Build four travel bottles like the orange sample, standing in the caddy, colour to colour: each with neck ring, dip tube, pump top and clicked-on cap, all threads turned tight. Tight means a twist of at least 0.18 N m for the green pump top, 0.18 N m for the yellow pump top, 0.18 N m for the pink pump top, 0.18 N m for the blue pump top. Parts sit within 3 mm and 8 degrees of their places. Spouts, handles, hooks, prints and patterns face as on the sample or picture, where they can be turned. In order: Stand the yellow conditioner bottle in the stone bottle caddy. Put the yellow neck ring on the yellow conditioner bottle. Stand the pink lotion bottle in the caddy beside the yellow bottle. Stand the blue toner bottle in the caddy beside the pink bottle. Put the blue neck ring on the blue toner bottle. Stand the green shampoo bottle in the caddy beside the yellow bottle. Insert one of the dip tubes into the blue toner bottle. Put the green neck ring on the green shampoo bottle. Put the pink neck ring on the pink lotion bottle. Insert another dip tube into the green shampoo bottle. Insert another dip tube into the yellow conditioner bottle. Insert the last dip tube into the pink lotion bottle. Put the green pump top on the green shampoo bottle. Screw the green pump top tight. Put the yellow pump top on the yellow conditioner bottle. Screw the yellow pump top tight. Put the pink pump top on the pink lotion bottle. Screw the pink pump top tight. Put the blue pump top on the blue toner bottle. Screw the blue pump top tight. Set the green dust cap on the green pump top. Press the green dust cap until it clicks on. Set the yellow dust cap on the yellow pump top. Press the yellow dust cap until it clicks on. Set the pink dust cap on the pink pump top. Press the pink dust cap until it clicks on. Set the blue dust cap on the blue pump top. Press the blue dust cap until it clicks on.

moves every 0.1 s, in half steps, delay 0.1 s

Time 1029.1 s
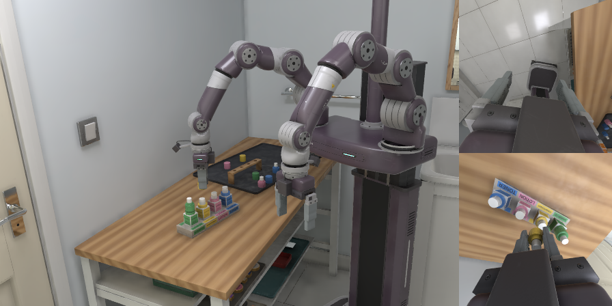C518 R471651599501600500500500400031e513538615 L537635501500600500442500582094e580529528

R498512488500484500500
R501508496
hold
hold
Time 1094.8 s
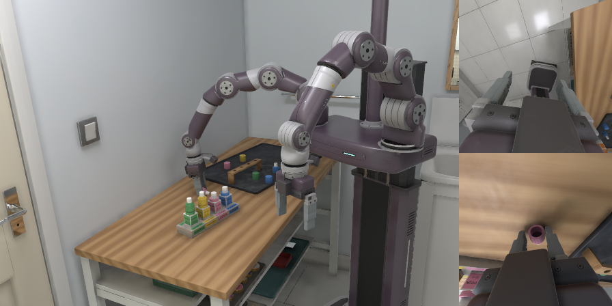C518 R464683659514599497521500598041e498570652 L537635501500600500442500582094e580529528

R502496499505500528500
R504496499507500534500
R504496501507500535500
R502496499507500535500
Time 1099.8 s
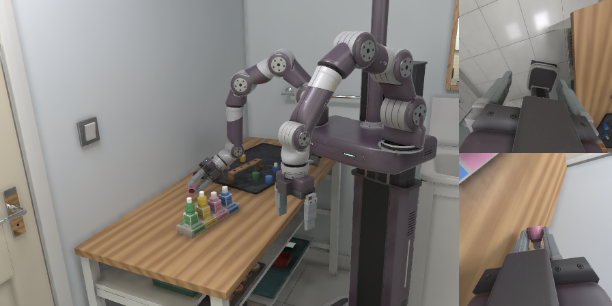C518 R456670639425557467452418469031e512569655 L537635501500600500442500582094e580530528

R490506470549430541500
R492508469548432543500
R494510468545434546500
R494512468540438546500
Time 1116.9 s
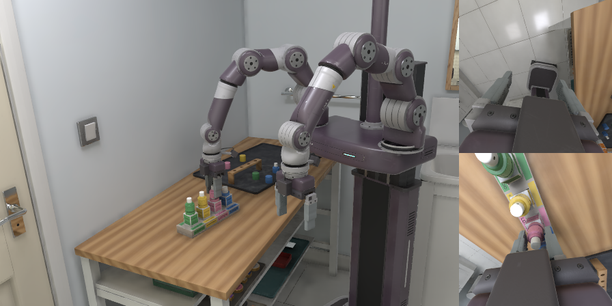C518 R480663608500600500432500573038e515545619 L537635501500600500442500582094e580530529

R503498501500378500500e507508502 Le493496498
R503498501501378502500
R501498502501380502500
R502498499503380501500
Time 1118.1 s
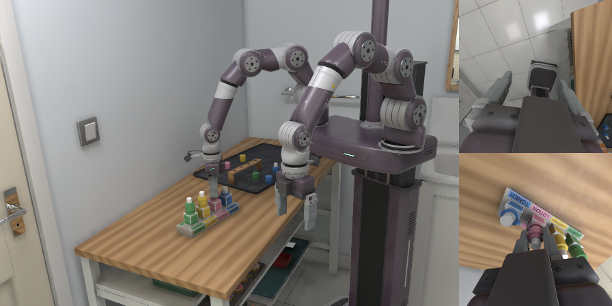C518 R480663608500600500505500400031e515545619 L537635501500600500442500582094e580530528

hold
R502498499500500500490
hold
hold
R503500501500550500500
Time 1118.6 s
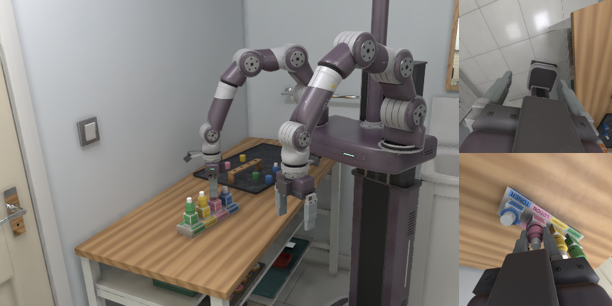C518 R480663608500600500505500400031e515546619 L537635501500600500442500582094e580530528

R503500501500600500500
R503500501498620501500
R503500501498620501500
R502500499498620501500
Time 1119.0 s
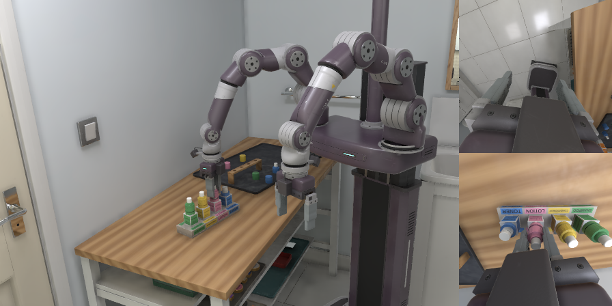C518 R480663608500600500441500420031e515545619 L537635501500600500442500582094e580530528

R502500499499622498500
R500500500497622499500
R502500499498620501500
R502500499498620501500
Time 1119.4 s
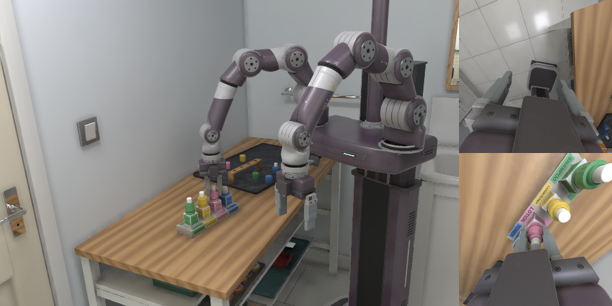C518 R480663608500600500400500496031e515545619 L537635501500600500442500582094e580530528

R500500500498622501500
R500500500498622501500
R500500500498620501500
R500500500498620501500
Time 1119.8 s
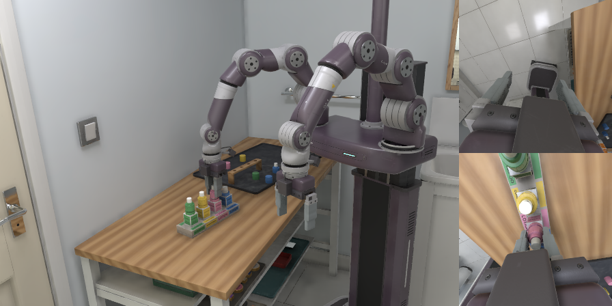C518 R480663608500600500434500575031e515545619 L537635501500600500442500582094e580530528

R500500500498622501500
R501500502500622500500
R501500502500620500500
R501500502501620502500
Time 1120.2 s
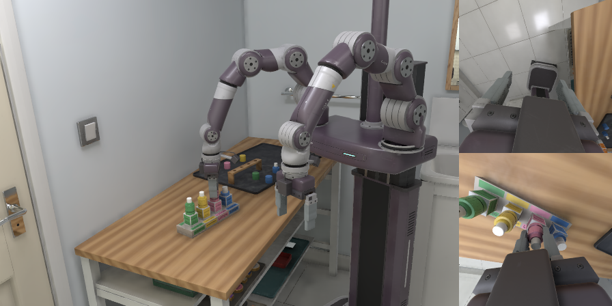C518 R480663608501600500517500598031e514545619 L537635501500600500442500582094e580530528

R501500502501620502500
R503500501500622500500
R503498501498622501500
R503498501498620501500
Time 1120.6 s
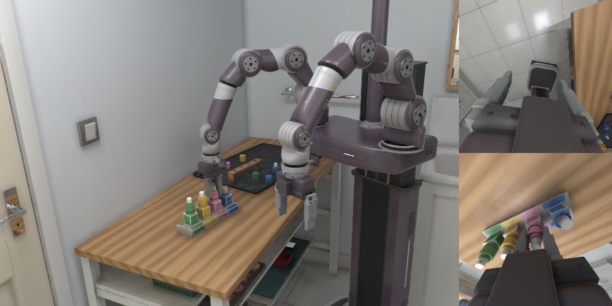C518 R480663608500600500588500548031e514546619 L537635501500600500442500582094e580530528

R502500499500620500500e504506501 Le499502496
R502500499500622500500
R503498501498622501500
R501498502498622501500
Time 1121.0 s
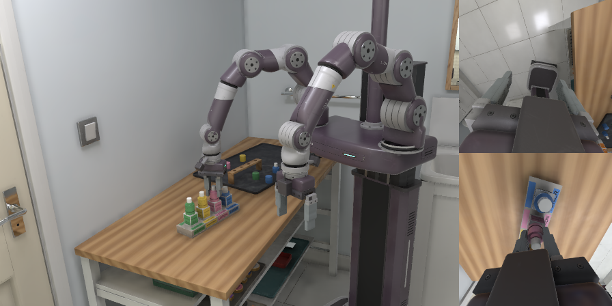C518 R480663608500600500588500452031e515546619 L537635501500600500442500582094e580530528

R500500500500612500510
R500500500500570500507
R503498501501526502500
hold
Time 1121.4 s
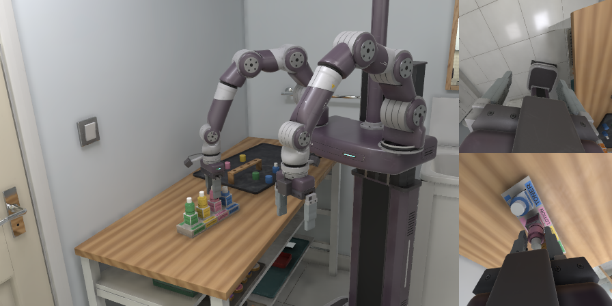C518 R480664608500600500551500414038e515546619 L537635501500600500442500582094e580530528

R502498499500492500500
R502498499500456500500
R502498499500416500500
R502498499500396500500
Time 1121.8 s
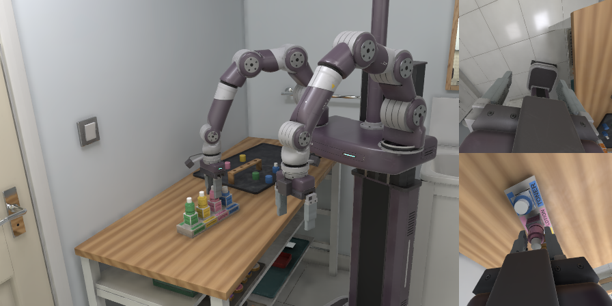C518 R480664608500600500568500427038e515546619 L537635501500600500442500582094e580530528

R501498502500392500500
R503498501501392502500
R503498501501392502500
R502498499502390499500
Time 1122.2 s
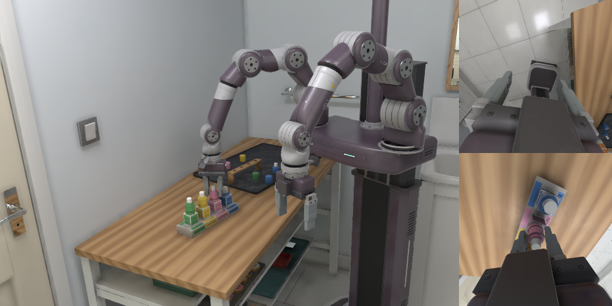C518 R480664608500600500600500507038e515546619 L537635501500600500442500582094e580530528

R502498499502392499500
R502498499500392500500
R503498501500392500500
R503498501500392500500
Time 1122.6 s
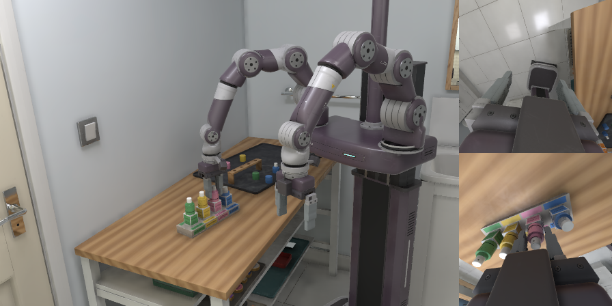C518 R480663608500600500572500570038e515546619 L537635501500600500442500582094e580530528

R503498501500392500500
R503498501503392501500
R503498501503400501486
R502498499500436500500
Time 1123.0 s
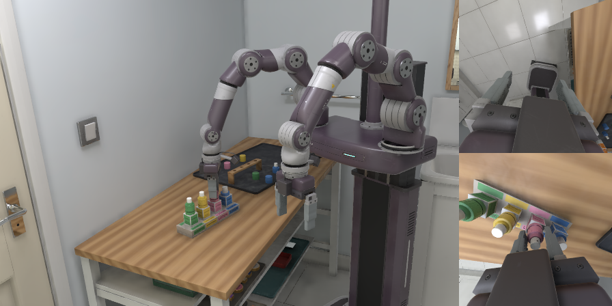C518 R480663608500600500492500600031e515546619 L537635501500600500442500582094e580530528

R502500499500476500500
hold
R502498499500508500500
R502498499498546501490
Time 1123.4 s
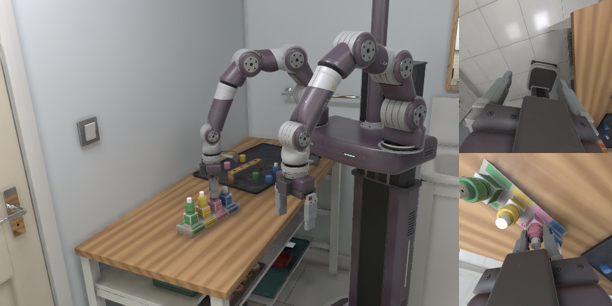C518 R480663608500600501482499598031e515546618 L537635501500600500442500582094e580530528

R501500502498584501500
R501500502498604501500
R501500502498608501500
R502500499498608501500
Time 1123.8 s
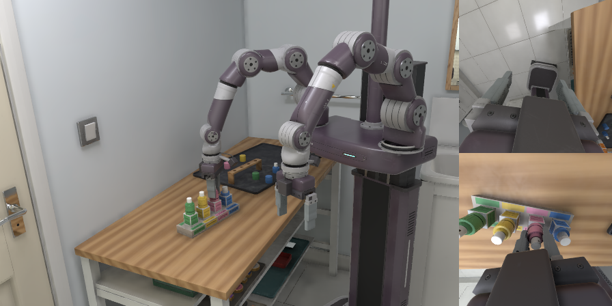C518 R480664608500600500542500591031e514546619 L537635501500600500442500582094e580530528

R500500500498608501500
R500500500498608501500
R500500500498608501500e505506503 Le499500498
R500500500499608503500
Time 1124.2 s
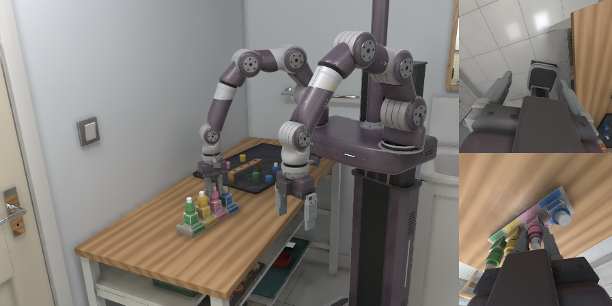C518 R480664608501600500594499534031e514546618 L537635501500600500442500582094e580530528

R500500500499608503500
R500500500499610503500
R501500502500612500500
R501500502500612500500
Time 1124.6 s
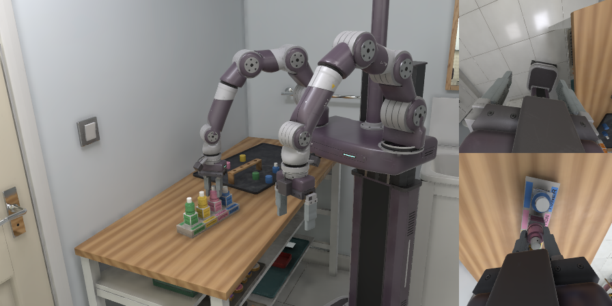C518 R480664608500600500586500448032e515546619 L537635501500600500442500582094e580530528

R503498501498604501500
R503498501501566502500
R503498501501526502500
R500498500500506500500
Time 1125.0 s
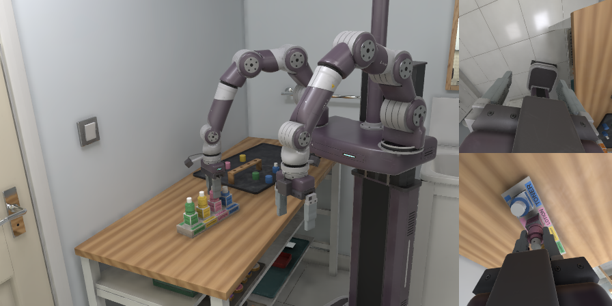C518 R480664608500600500552500414031e515546619 L537635501500600500442500582094e580529528

hold
hold
R500498500500502500510
R502498499500502500509
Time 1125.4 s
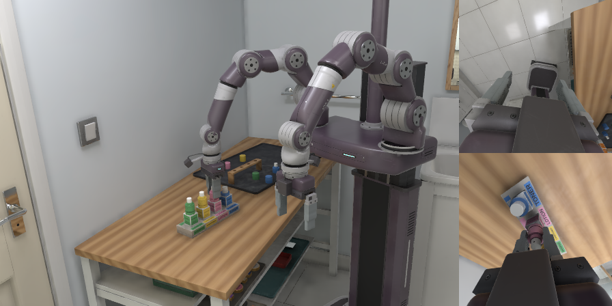C518 R480664608500600500551500414033e515546619 L537635501500600500442500582094e580529528

hold
hold
R503498501
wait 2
R503484501
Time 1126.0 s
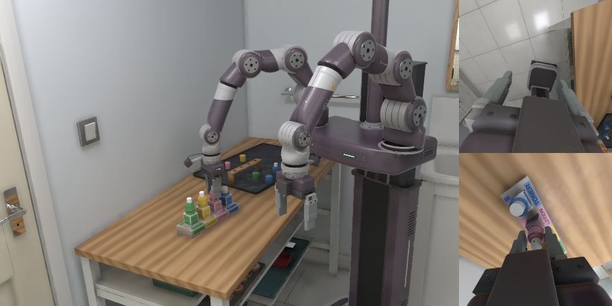C518 R480664608500600500550500414040e515546619 L537635501500600500442500582094e580529528

R503466501
R503444503501498502500
R510432511500492500500
R532442546500466500500
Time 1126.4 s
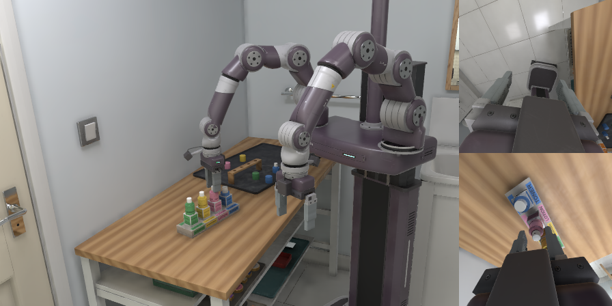C518 R480655609499600500551500414040e517541619 L537635501500600500442500582094e580529528

R555464583500440500510
R568484604502426499500
R570494610502424499500
R570502612502422499500
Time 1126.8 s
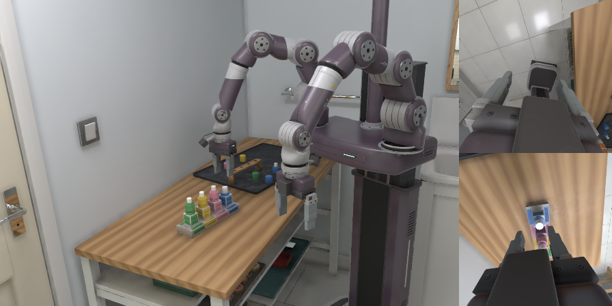C518 R491649626499600500583500444050e526531629 L537635501500600500442500582094e580529528

R572506609504422499500
R572510609504422499500
R572512609504422499500
R572514611504422499500
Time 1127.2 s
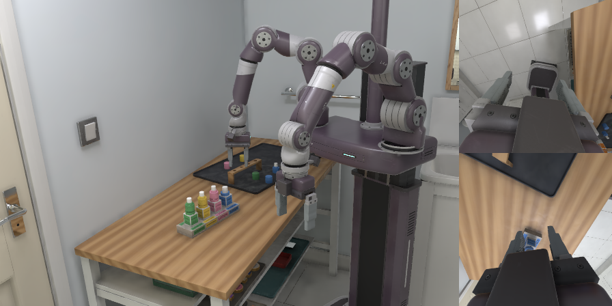C518 R506650648499600499600501497050e532528642 L537635501500600500442500582094e579530528

R572514611504422499500
R574516610504422499500e535512568 Le500498500
R574516610504424499500
R572518609504424499500
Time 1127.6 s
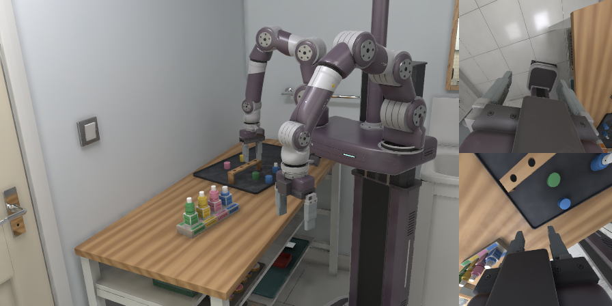C518 R520654671499600499586502551050e538529657 L537635501500600500442500582094e579530528

R572522609503424497500
R573524609503424497500
R573526607504424499500
R565528596504432499500
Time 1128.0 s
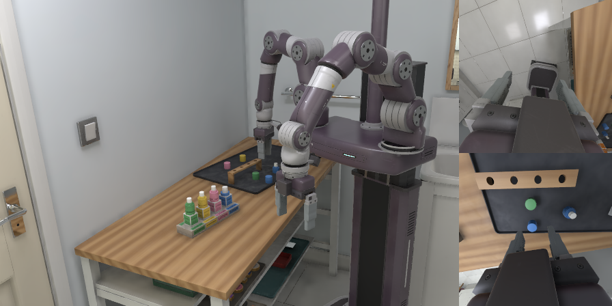C518 R536659696499600498540502592050e549536676 L537635501500600500442500582094e579530528

R557528584506442498500
R546528565503454497500
R535526548503466497500
R520522529504478499500
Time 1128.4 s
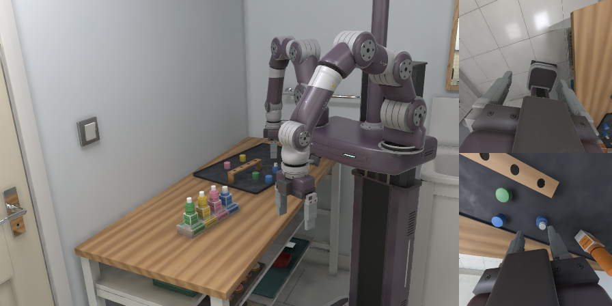C518 R545665709500600499508501600050e554541685 L537635501500600500442500582094e579530528

R511516513502488499500
R506508504
hold
hold
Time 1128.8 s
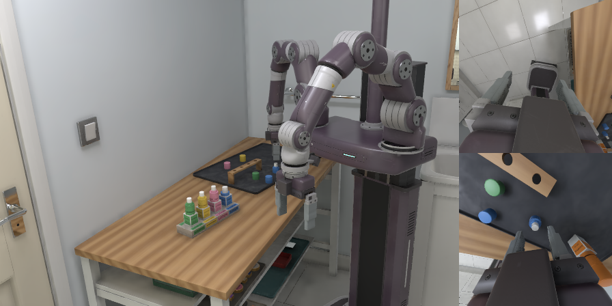C518 R547668712500600499501501600050e555545688 L537635501500600500442500582094e579530528

hold
hold
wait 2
R501514497
R501530497
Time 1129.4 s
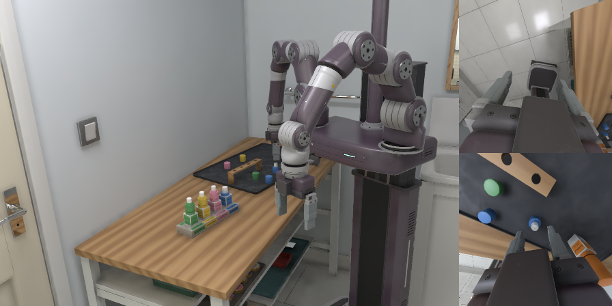C518 R547668712500600500501500600050e555545688 L537635501500600500442500582094e579530528

R501546497
R500556500
R502552499
R502540499
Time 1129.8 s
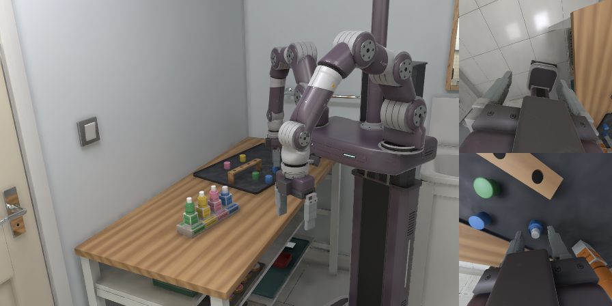C518 R547677712500600499501501600050e554553692 L537635501500600500442500582094e579530528

R501522497
R501510497
hold
hold
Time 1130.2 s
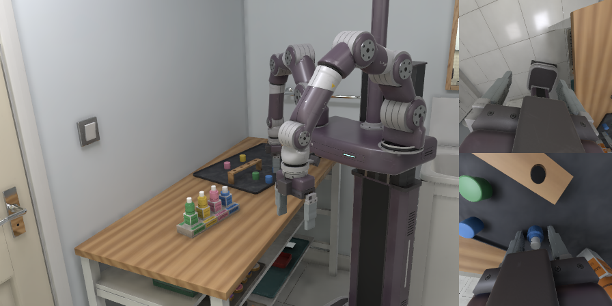C518 R547683712500600500501500600050e553558694 L537635501500600500442500582094e579530528

R502498499500500500474
hold
R502500499
hold
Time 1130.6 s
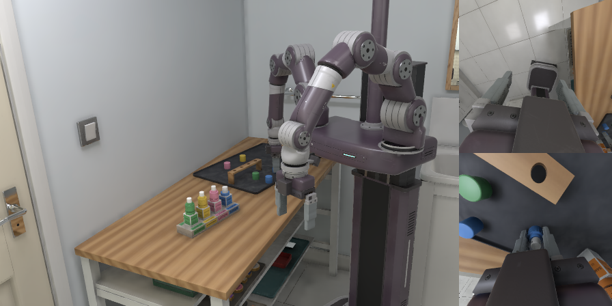C518 R547683712500600500501500600031e553558694 L537635501500600500442500582094e579530528

hold
hold
R501484497500500500490
R498468494500496500500
R487456475500476500500
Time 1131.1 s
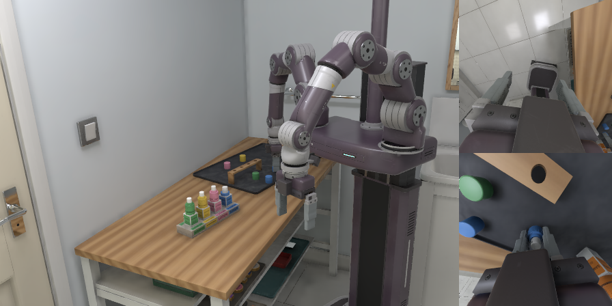C518 R546680711500600500500500600031e553556693 L537635501500600500442500582094e579530528

R473452450500454500500
R457452426500432500500
R445454409500414500500
R440458400498406501500e457458428
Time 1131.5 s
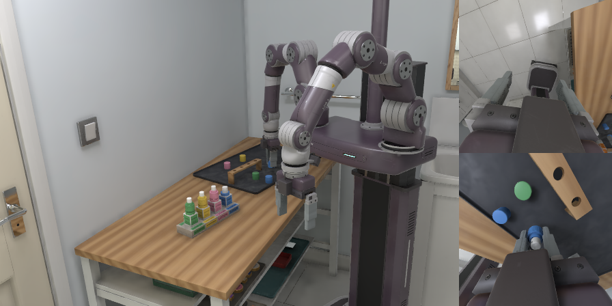C518 R540672700500600501463500593031e549548686 L537635501500600500442500582094e579530528

R440462400498406501500
R442466399498406501500
R442468399498406501500
R439470398498406501500
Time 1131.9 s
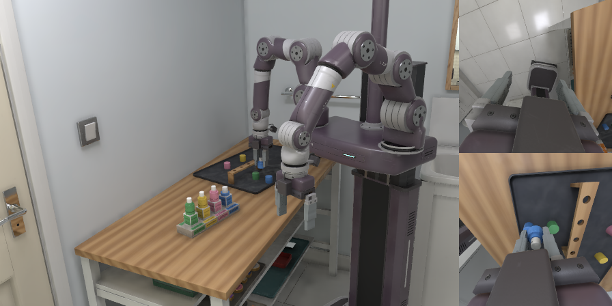C518 R527664679500600501412500547031e540539670 L537635501500600500442500582094e579530528

R440470400498406501500
R440472400498404501500
R441474397498404501500
R441478397498406501500
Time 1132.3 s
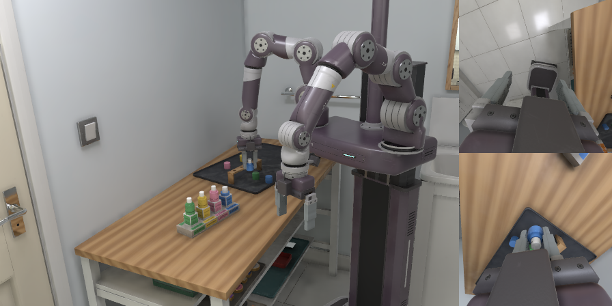C518 R512658656500600501404501472031e532533649 L537635501500600500442500582094e579530528

R442478399498406501500
R442482399497406499500
R442484401496406499500
R447490408496414501500
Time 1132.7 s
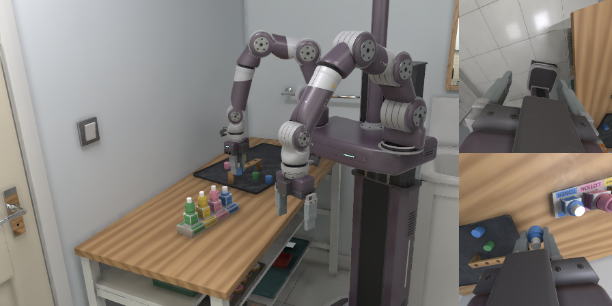C518 R501654638500600501437501422031e528532638 L537635501500600500442500582094e579529528

R453496421498426501500
R464502436498440501500
R471506451498454501500
R482510470498472501500
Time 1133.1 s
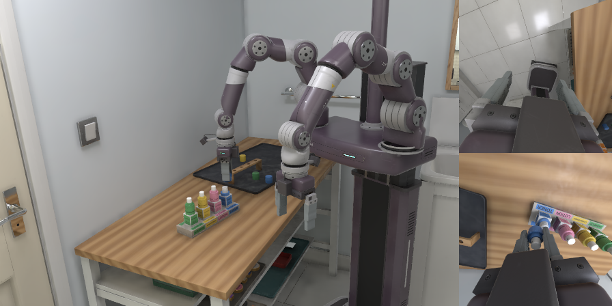C518 R492654623500600501483501401031e524534629 L537635501500600500442500582094e579529528

R491512486498486501500
R498508494498494501500
hold
hold
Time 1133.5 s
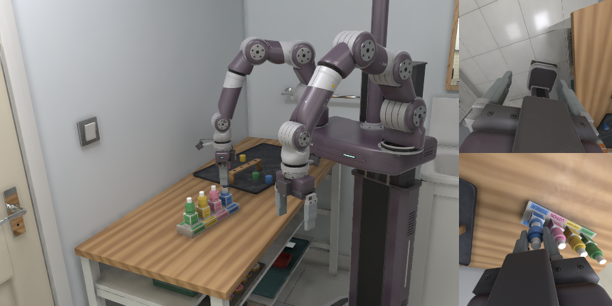C518 R490656620500600500493500400031e522537626 L537635501500600500442500582094e579529528

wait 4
R502502499501500502500
R504506499
R504508499
R502508499
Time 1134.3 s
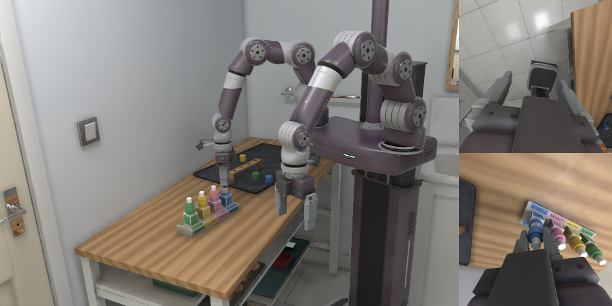C518 R490657620500600500493500400031e521538626 L537635501500600500442500582094e579529528

R503506501
R503506501
R503508501
R502508499501502502500
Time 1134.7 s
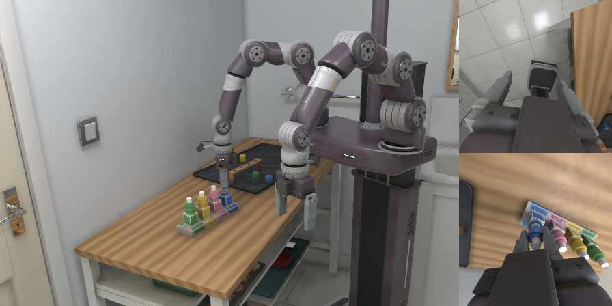C518 R490659620500600500493500400031e520539626 L537635501500600500442500582094e579529528

R502506499501516502500
R502504499498530501500
R503504501498536501500
R503506501500534500500
